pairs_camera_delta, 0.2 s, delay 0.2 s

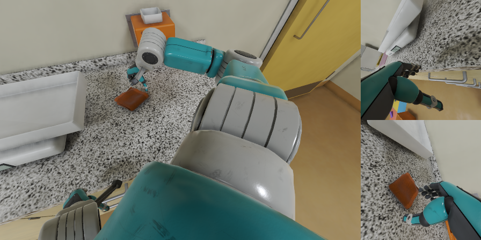R -138 -115 434, 0 54 84, -86 -42 27, 48, tips 10 2 82, 14 60 83, 2 60 83, -9 60 80, -18 60 72. L -213 198 320, 0 55 84, 90 37 -24, 63, tips 10 8 81, 14 -69 82, 3 -70 83, -8 -70 80, -19 -69 68. Camera 417, 0 -55 -84

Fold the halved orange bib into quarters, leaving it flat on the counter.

done
